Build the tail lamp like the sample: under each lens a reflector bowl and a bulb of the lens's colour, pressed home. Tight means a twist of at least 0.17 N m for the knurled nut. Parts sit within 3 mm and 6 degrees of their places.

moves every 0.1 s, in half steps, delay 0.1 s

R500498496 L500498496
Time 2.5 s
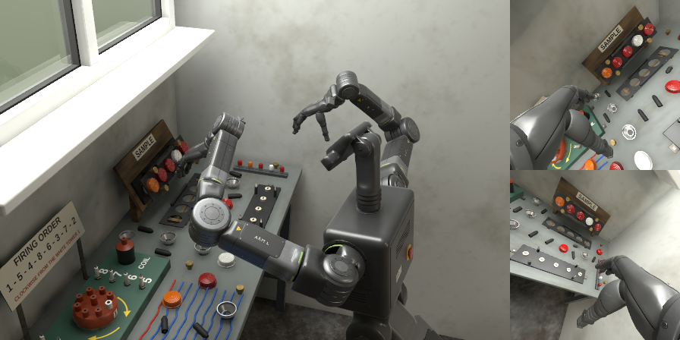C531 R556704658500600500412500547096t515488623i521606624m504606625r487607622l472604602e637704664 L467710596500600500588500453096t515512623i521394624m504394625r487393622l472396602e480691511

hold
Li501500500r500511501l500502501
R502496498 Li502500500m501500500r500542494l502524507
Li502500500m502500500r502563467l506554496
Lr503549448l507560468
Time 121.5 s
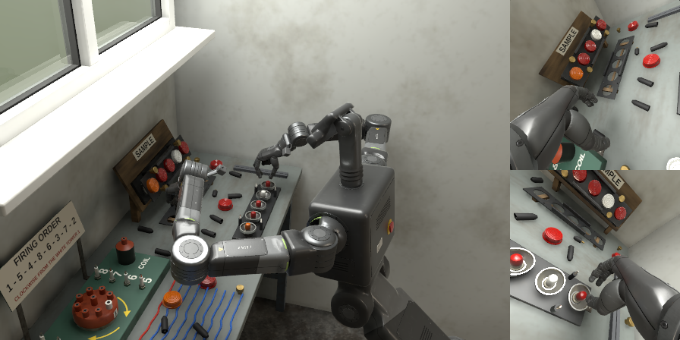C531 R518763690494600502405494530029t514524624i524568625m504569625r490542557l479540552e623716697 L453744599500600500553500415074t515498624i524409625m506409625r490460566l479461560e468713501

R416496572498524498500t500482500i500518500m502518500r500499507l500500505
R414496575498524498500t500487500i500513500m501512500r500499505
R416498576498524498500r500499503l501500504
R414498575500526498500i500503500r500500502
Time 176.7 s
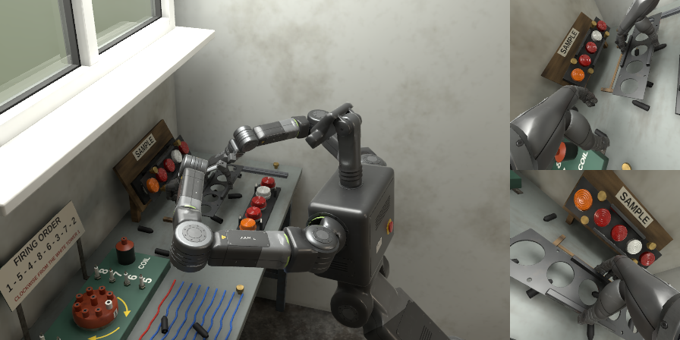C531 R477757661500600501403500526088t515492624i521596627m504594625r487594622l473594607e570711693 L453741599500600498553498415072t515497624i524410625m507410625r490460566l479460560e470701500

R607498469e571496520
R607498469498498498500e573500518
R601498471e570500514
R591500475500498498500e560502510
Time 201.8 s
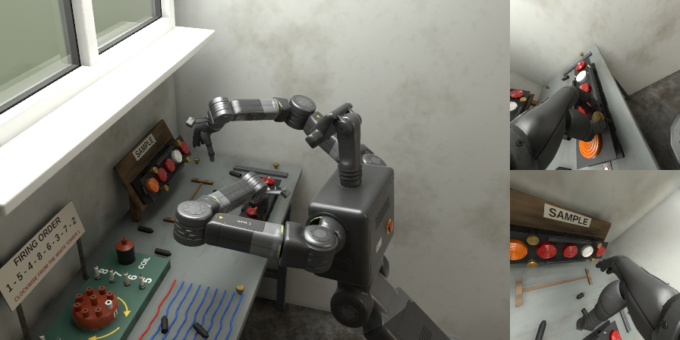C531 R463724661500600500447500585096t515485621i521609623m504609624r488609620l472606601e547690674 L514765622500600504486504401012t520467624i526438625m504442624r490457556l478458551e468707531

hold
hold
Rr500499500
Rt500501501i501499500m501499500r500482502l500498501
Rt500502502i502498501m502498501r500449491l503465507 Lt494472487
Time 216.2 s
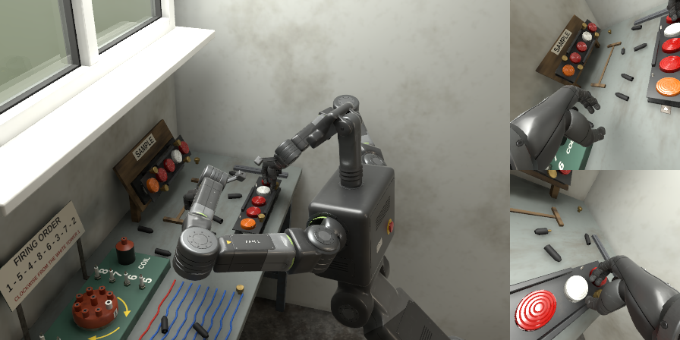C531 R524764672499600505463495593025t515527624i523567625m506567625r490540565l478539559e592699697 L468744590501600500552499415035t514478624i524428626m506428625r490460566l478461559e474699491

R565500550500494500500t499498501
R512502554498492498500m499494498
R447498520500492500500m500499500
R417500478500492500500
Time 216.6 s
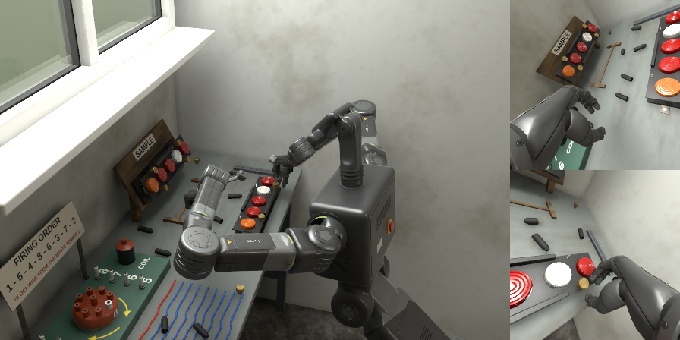C531 R534763678498600504458495591026t516527625i524568625m506567625r490540565l478539559e609704698 L469743590500600500552500415035t514478624i524428626m506428625r490460566l478461559e474698490

R446498444500492500500e414472493
R494496442502494502500t513508500e458482495
R557498480502494500500r500500501e548508503
R585500525500494500500e614538503
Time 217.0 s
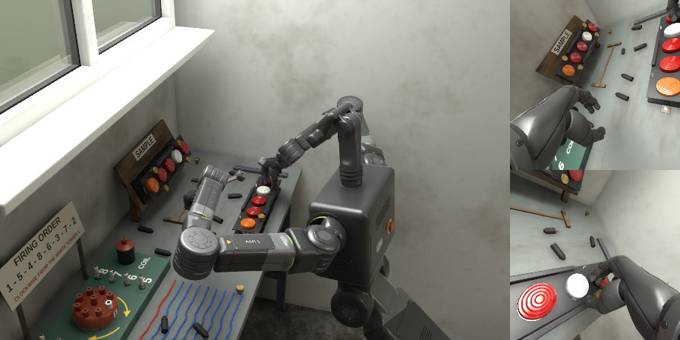C531 R524764671498600504454495588023t515529624i523567625m506567625r490540565l478539559e596700698 L468744590501600500552499415035t514478624i524428626m506428625r490460566l478461559e474698491

R558502556498494500500t499496501e614538499
R506502554498494500500t499498500m499495498
R446498514500492500500t499499500
R419498468500492500500
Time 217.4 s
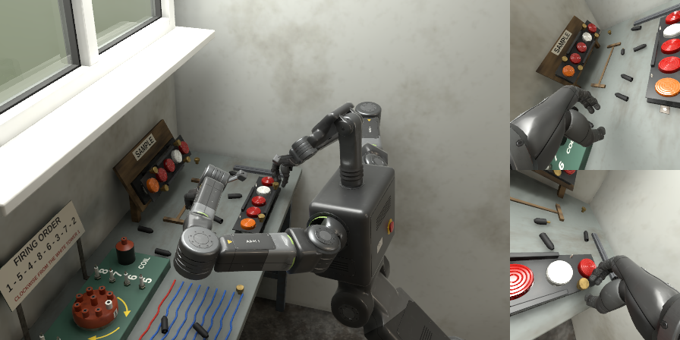C531 R533764679497600504449495586025t516527624i524568625m506567625r490540566l478539559e613705698 L469743590500600500552500415035t514478624i524428626m506428625r490460566l478461559e474698490

R450498436500492500500
R500496440502494502500t513507500m501501500
R558498486502494500500
R579498532500492502500t505496501
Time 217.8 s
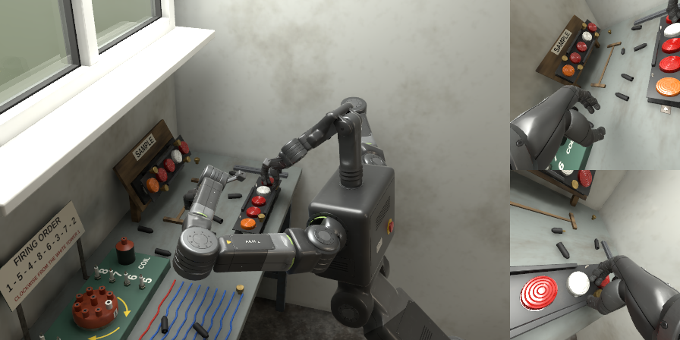C531 R524764671498600504445495583021t512530623i523567625m506567625r490540566l478539559e599701698 L468744590501600500552499415035t514478624i524428626m506428625r490460566l478461559e474699491

R552500560498494500500m499497500
R500502554498494500500t500498501
R446498508500494500500t499499501e454476505
R425498460502492500500t499500500e396456505
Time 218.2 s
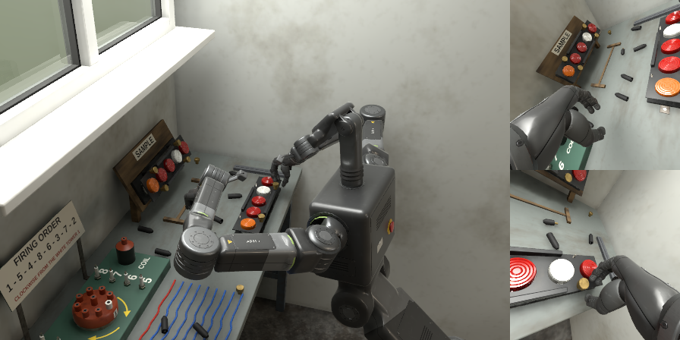C531 R533764679497600503440496580026t516526624i524568625m506568625r490540566l478539559e617708698 L469743590500600500552500415035t514478624i524428626m506428625r490460566l478461559e474698490

R458496433502492500500e420464504
R502496436500494502500t512509500e466486499
R525500463
R517498480
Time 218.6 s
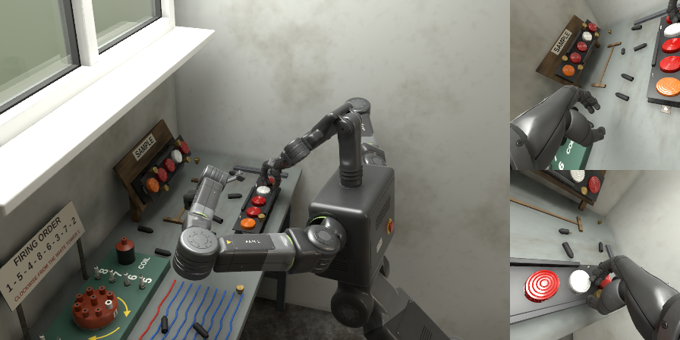C531 R525764670498600504436495577022t511530623i523567625m506567625r490540566l478539559e603702698 L468744590501600500552499415035t514478624i524428626m506428625r490460566l478461559e474699491

Rt506491503
Rt504491502
Rt503492501
R510498506500498500500t499498500
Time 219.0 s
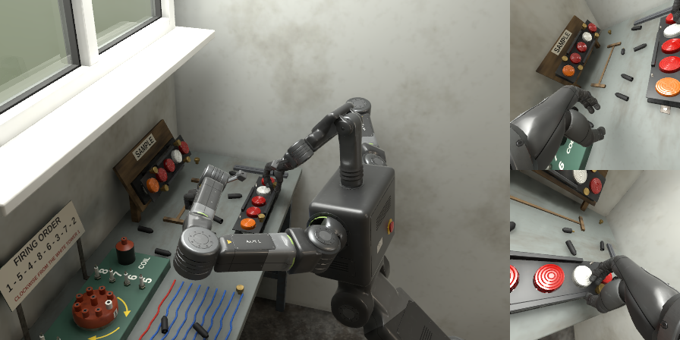C531 R526764668497600503436495577025t517527625i523567625m506568626r490540566l478539559e603702698 L468744590500600500552500415035t514478624i524428626m506428625r490460566l478461559e474698490

R543498533500496500500
R562498560500494500500t498501500
R540500569500494500500t498501500
R491500550500494500500t499501500m499495499
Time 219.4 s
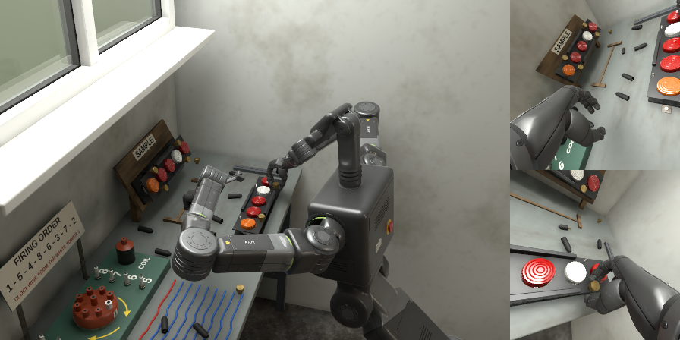C531 R531764674497600503434495575031t516525625i525571626m507571626r490540566l478539559e616707698 L468744590501600500552499415035t514478624i524428626m506428625r490460566l478461559e474699490

R442498498502494500500m500499500
R429500450502494498500e392450511
R468498429500492500500
R518496446500492502500t512509500m500501500
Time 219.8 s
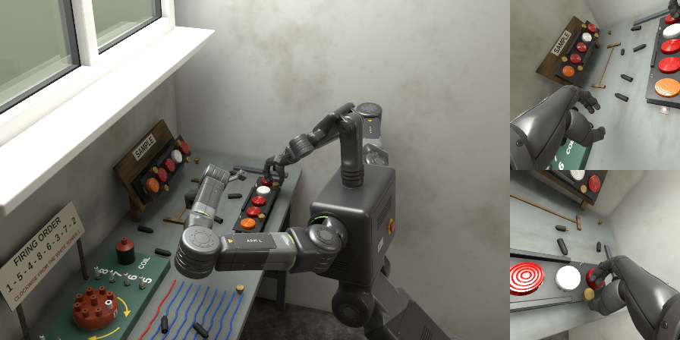C531 R526764676498600503430496572034t505518624i523567625m506567625r490540566l478539559e610705698 L469744591500600500552500415035t514478624i524428626m506428625r490460566l478461559e474698491

R564498504500494502500
R571498550500494502500
R532500567500494500500t500499500
R481500547500492498500t499499500m500496499
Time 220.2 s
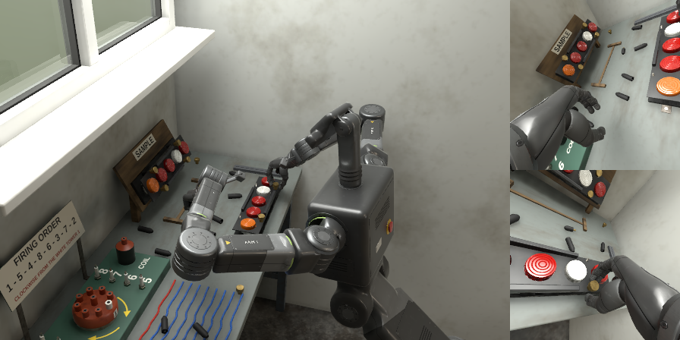C531 R532764674496600503427495568029t516527624i525572626m507571626r490540566l478539559e621709697 L468744590500600500552500415035t514478624i524428626m506428625r490460566l478461559e474699490

R440498492500492500500m500499500
R436498442500492500500e402452513
R478498425500494500500
R524496447500494502500t514509500
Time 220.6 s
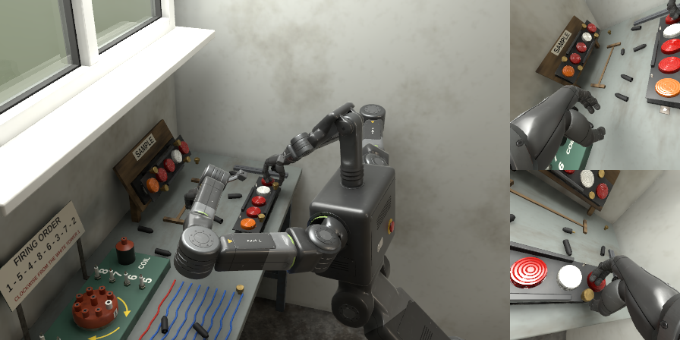C531 R526764676497600503423496564033t503518624i523567625m506567625r490540566l478539559e614706698 L469744591500600499552499415035t514478624i524428626m506428625r490460566l478461559e474699491

R562498510500494500500
R564500560500492500500t501501500
R524502571500494500500m499495498
R477502545500494500500
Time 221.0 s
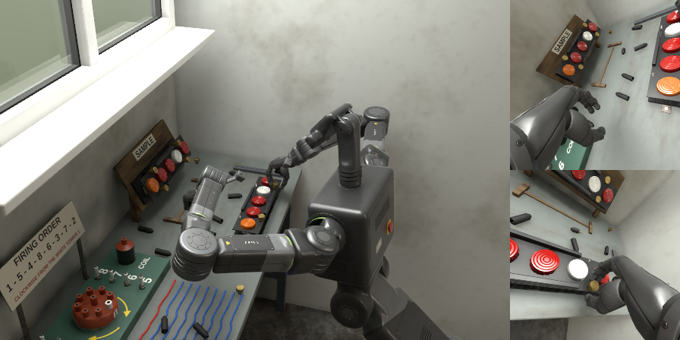C531 R532764674496600503420495559029t516527624i525572626m507571627r490540566l478539559e624711696 L468744590500600500552500415035t514478624i524428626m506428625r490460566l478461559e474699490

R440498486500492500500t499500500
R442498436500492500500e409452517
R486498426500492500500e454472509
R529496451500494502500t515509501m500501501e516504496
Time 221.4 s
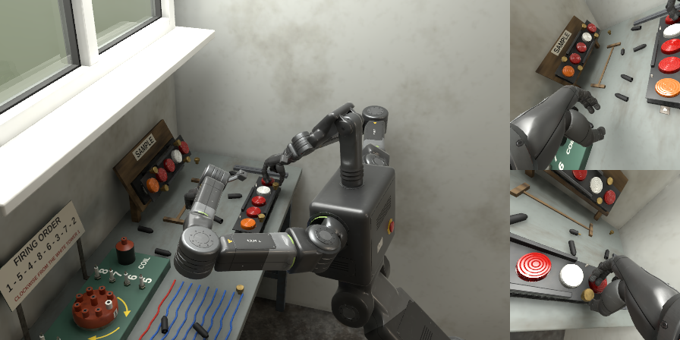C531 R525764676497600502417496555033t502518624i523567625m506566625r490540566l478539559e617707697 L469744591500600499552499415035t514478624i524428626m506428625r490460566l478461559e474699491

R560498514500494500500t506506500
R556500564500492500500t501501499
R516502573500494500500t499500500
R473502543500494500500m500496499
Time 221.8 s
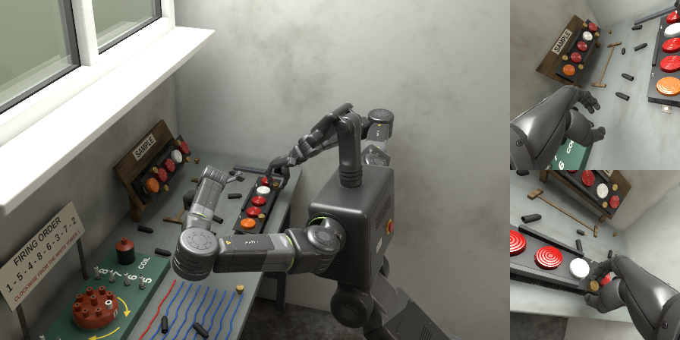C531 R532764675496600502414495550029t517527624i525572626m507571626r490540566l478539559e628712695 L468744590500600500552500415035t514478624i524428626m506428625r490460566l478461559e474698490

R445498478500494500500m500499499
R450498430500492500500t499500500m500501500e417454518
R494498424500492500500
R533496453500492502500t515508500m500502501
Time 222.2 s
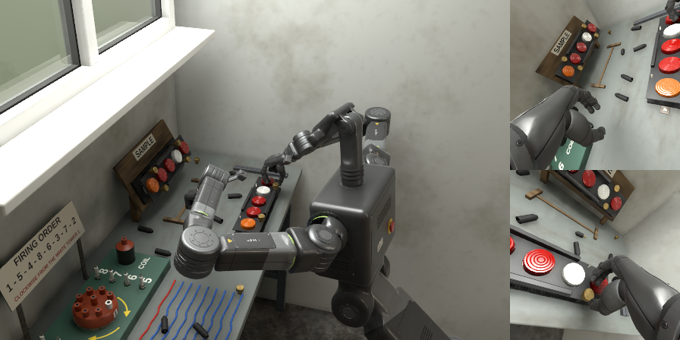C531 R525764675496600502412496546032t502519624i523567625m506566624r490540566l478539559e620708697 L469744591500600499552499415035t514478624i524428626m506428625r490460566l478461559e474698491

R556498514500492500500t508507499
R548500565500494500500t502502500
R508500574500494500500t499500500m499494498
R467502543500494500500
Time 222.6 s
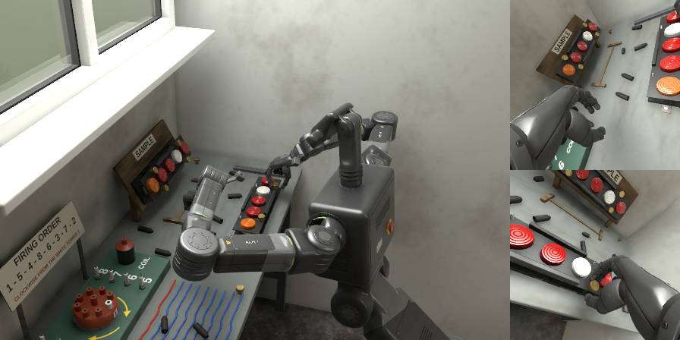C531 R532764675495600502409495541029t517527624i525572626m507572626r490540566l478539559e630714694 L468744590501600500552500415035t514478624i524428626m506428625r490460566l478461559e474698490

R447498474500492500500m500499500
R458498425500494498500
R502498422500492500500
R539498453500492502500t516505501
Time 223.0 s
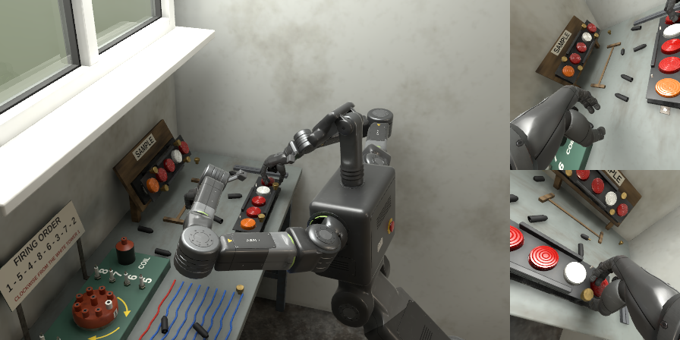C531 R525764675496600502407496537030t502522623i523567625m506566625r490540566l478539559e622710697 L469744591500600499552499415035t514478624i524428626m506428625r490460566l478461559e474698491

R554500512498492500500t511508500
R540500567500494500500t502502500i501500500
R500500576500494500500t498500500
R463500539500494500500m500495499
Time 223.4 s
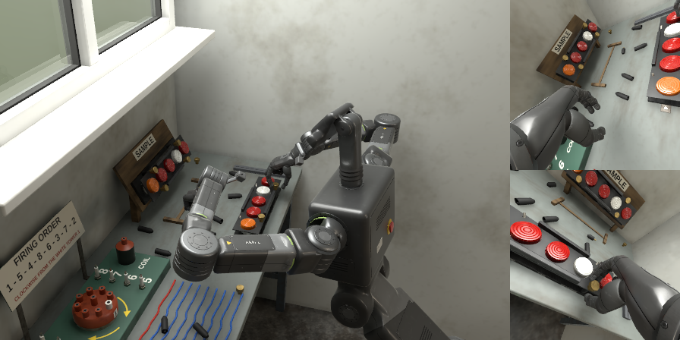C531 R532764675495600502405495531029t517527624i525572626m507571626r490540566l478539559e632715693 L468744589500600500552500415035t514478624i524428626m506428625r490460566l478461559e474698490

R449498470500492500500i499497500m500499500e433460524
R464500427500494498500
R501502450500496500500m500504501
R528504489t517504501
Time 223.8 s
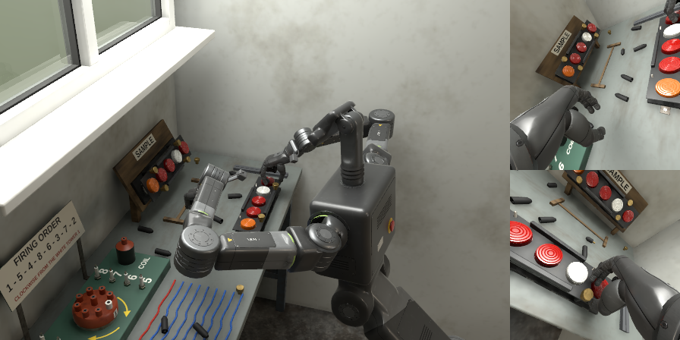C531 R525764676496600502404496527028t500523623i523567625m506566625r490540566l478539559e624710696 L469743591500600499552499415035t514478624i524428626m506428625r490460566l478461559e474698491

R530504497t521505501i502500500m500501500
Rt512506500
Rt501501500
Rt496499500
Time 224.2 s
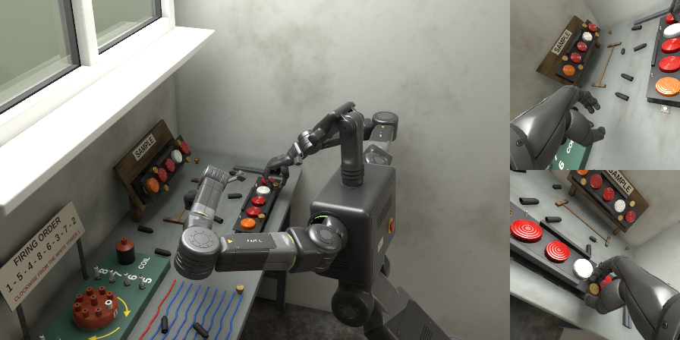C531 R529765674495600502404495526025t519527624i524567625m506568625r490540566l478539559e629713695 L469744590500600500552500415035t514478624i524428626m506428625r490460566l478461559e474698490

R502498500
hold
Rt499500500
R502496498
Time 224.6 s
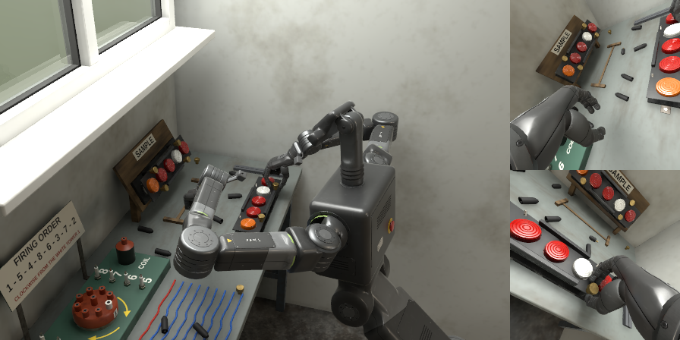C531 R529765675495600502404495526026t516526624i524567625m506568625r490540566l478539559e629713694 L468744590500600500552499415035t514478624i524428626m506428625r490460566l478461559e474698490

hold
hold
R502498500
Rt500504500i500495500m500495500
hold
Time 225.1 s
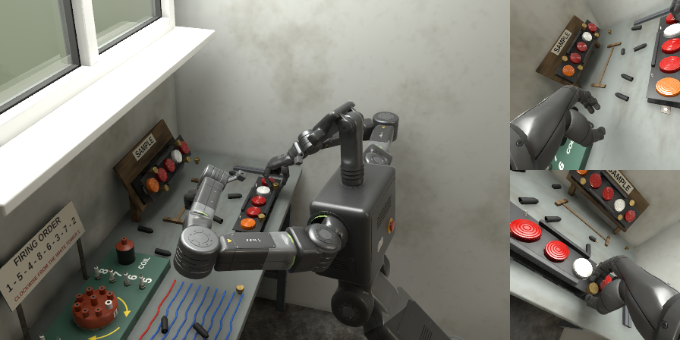C531 R529765675495600502404495526026t515526624i524567625m506568625r490540566l478539559e629713694 L469744590500600500552500415035t514478624i524428626m506428625r490460566l478461559e474698491

Rt500504500i500495500m500495500
Rt499499500i500499500m500495500
Rm500495500
Rt500508498i499495498m500497498r500500499
Rt502520494i498489497m499492496r500500497l501501498
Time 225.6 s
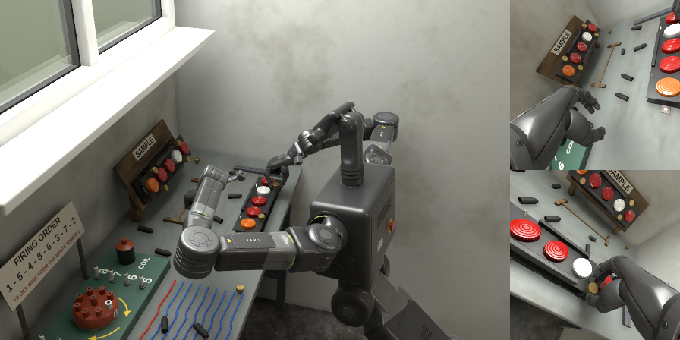C531 R529765675495600502404495526019t515528624i524563626m506561626r490540566l478539559e630713694 L468744590500600500552500415035t514478624i524428626m506428625r490460566l478461559e474698491

Rt503526491i498487496m499489494
R502498496500514500500t502522492i498488496r500500497l501501497
R500498498500536500500t502523492i498487496m500489495r500500497
R500496498500552500500t503523492m500488495r500500497l500500498
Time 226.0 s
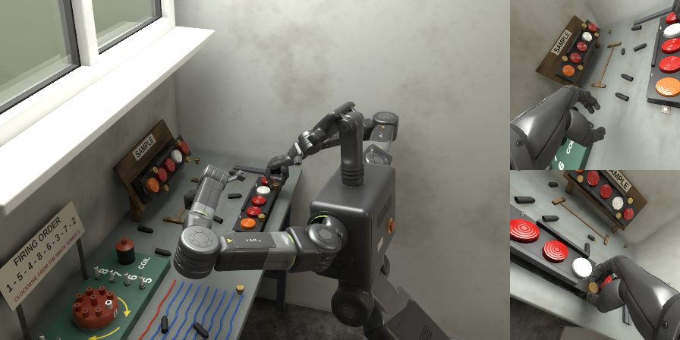C531 R529765675496600502406495532015t514531624i524561625m506561625r490540563l479540556e629713695 L469744590500600500552500415035t514478624i524428626m506428625r490460566l478461559e474698491

R500496498500556500500t505525491i497486495m500487494r500500497l500500498
R502498498500556500500t507527489m499485493r500500497l500500498
R502498498500558500500t509530487i496485494m499484492l500501498
R502496500500560500500t510531487m499483492r500501497l500501498e424468512
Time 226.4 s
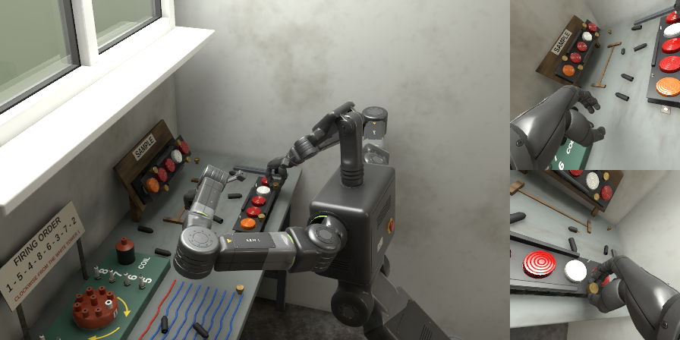C531 R529765675496600503424495565014t511532623i524560625m506562625r490540559l479540554e620709697 L468744590500600500552500415035t514478624i524428626m506428625r490460566l478461559e474698490

R502496500500560500500l500501498
R502496500500558498500t511531487i497484494
R502498500500558498500t512531486i497484493r499501499
R502496500502548500500
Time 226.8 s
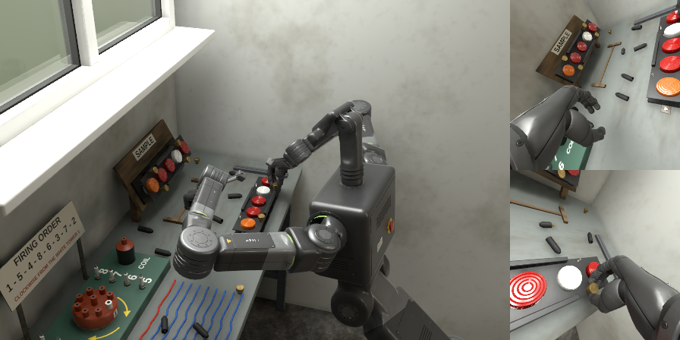C531 R529765675498600504456496590013t509532623i525559625m506561625r490541557l478541551e604704699 L468744590500600500552499415035t514478624i524428626m506428625r490460566l478461559e474698490

R504496498502534500500
R504496500500524500500t516531487r500502499
R502496500498520500500
R502498498500496500500t517531486i495484493
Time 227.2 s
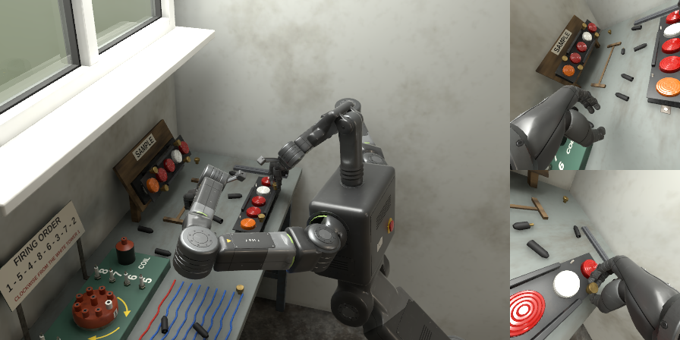C531 R529765675499600505478495597012t508533623i525559625m506561625r490543556l478542551e595702698 L468744590500600500552500415035t514478624i524428626m506428625r490460566l478461559e474698490

hold
Rt518531486
hold
hold
Rt514523492i498487496m500489495 L494498502
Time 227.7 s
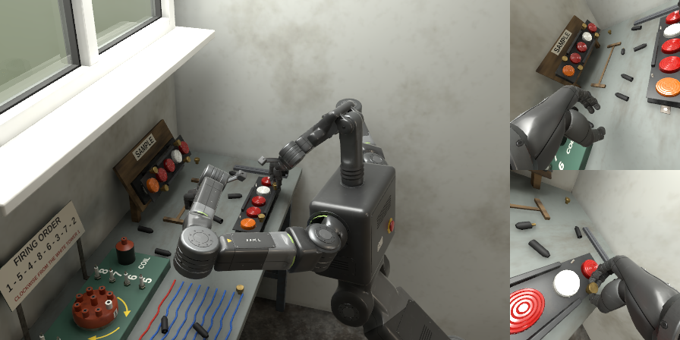C531 R529765675498600505474495596013t509532623i523561625m506561625r490543556l478542551e595703698 L469744590500600500552500415035t514478624i524428626m506428625r490460566l478461559e474698490

R502496498t504507499i499496499m500497499 L484498508
R502494498t500499500i500501500m500501500 L467500517
R500490498t500499500 L453502525
R500480498t500498499i500501499m500501499 L445502528
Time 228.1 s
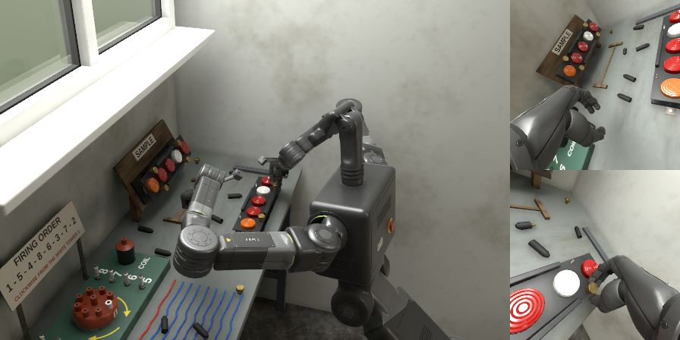C531 R529765675499600505474495596016t509531624i524562626m506562626r490543556l478542551e595703698 L465744592500600500552499415035t514478624i524428626m506428625r490460566l478461559e473698492

R500470494502498500500t501498500i499501500m500502500 L447500528
R493458478500488500500t502494500i500506500m500506500r500499502l500499502 L461500521502498502500
R479454457500476498500t504490501i500511500m500511500r500498504 L476498511
R468462437500466498500t504492501r500497505l501498505 L488498504
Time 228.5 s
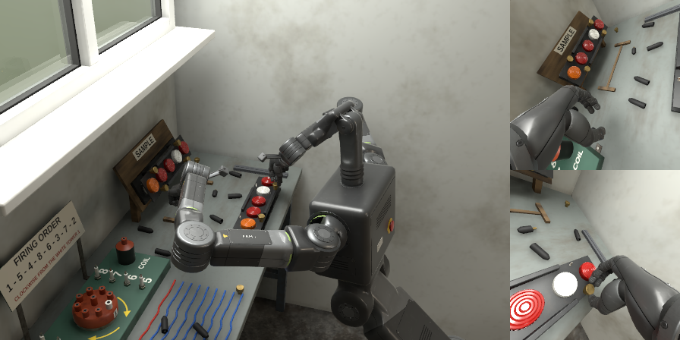C531 R529760673499600505472495596022t509528623i523565625m506565625r490543556l478541552e595700698 L455745598500600500552499415035t514478624i524428626m506428625r490460566l478461559e471700498

R464478423500462498500t504495501i500505500m500505500r500499506l500499503e448472488 L496498500500500500500
R462488417500460498500e439472482
R463494413498460498500r500500504l500500502 L502498498e502490500
R465498413498460498500r500500502 Le502492498
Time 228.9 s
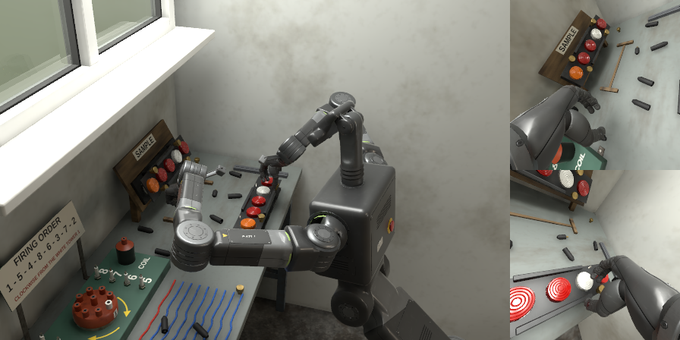C531 R521755659499600505448495585040t514519625i523574625m506574625r490541563l478540556e585695695 L453745599500600500553500415035t514478624i524428626m506428625r490460566l478461559e471700499

R467498413498460500500r500500502
R469498413500460500500r500500501l501500502
R469498413498460500500
R471498411498460498500
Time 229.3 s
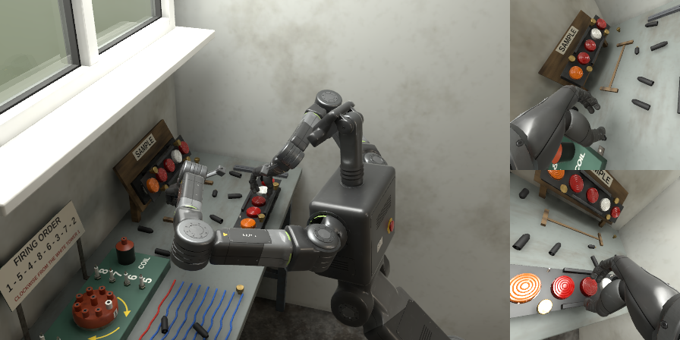C531 R514755641499600504426496568040t514519625i523574625m506574625r490541566l478539558e572692690 L453745599500600500553500415035t514478624i524428626m506428625r490460566l478461559e471699499

R473498411498460498500l500500501
R475498411500462500500
R477496411500462500500
R479498409498460500500e447492456
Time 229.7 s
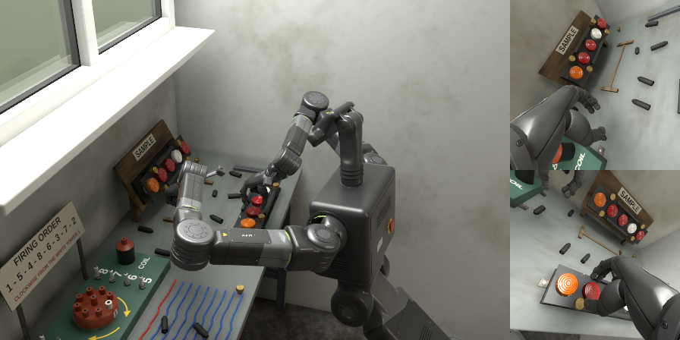C531 R508755623499600504410498544040t514519625i523574625m506574625r490540566l479539559e559690683 L453745599500600500553500415035t514478624i524428626m506428625r490460566l478461559e471699499

R479498409498460498500
R481498409498460500500
R483498409498460500500
R485498410498462500500
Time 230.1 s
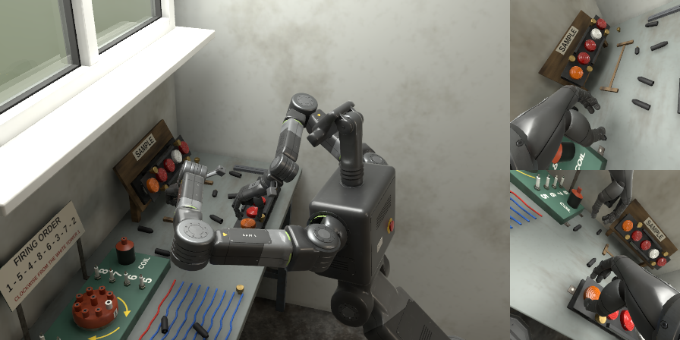C531 R504755604499600503402499518040t514519625i523574625m506574625r490540566l479539560e548689674 L453745598500600500553500415035t514478624i524428626m506428625r490460566l478461559e471699499

R487498410498462500500
R489498410498460500500
R491498408498460500500
R493498408498460500500
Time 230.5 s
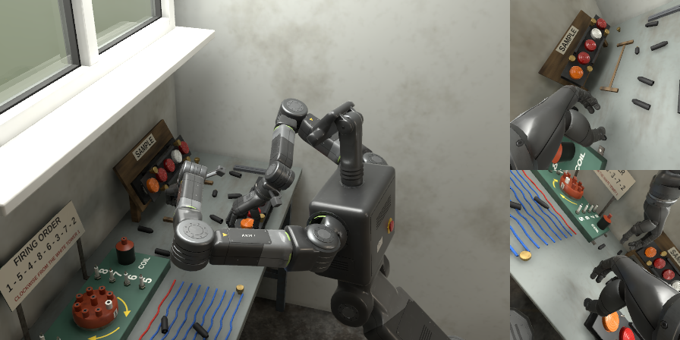C531 R500755586499600502400500490040t514519625i523574625m506574625r490540566l479539560e539690664 L453745598500600500553500415035t514478624i524428626m506428625r490460566l478461559e471699499

R495498408498460500500
R495500410498460500500
R497504410498462500500
R499516412498462500500e463546449
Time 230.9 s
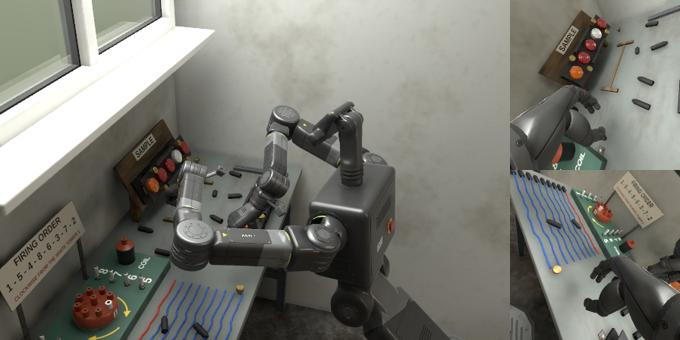C531 R499755566500600502407500462040t514519625i523574625m506574625r490540566l479539560e531692653 L453745598500600500553500415035t514478624i524428626m506428625r490460566l478461559e471699499

R500528416498460500500e463566451
R502546434498462500500e471586467
R501556454498466500500e481596481
R503552476498476500500e490586494
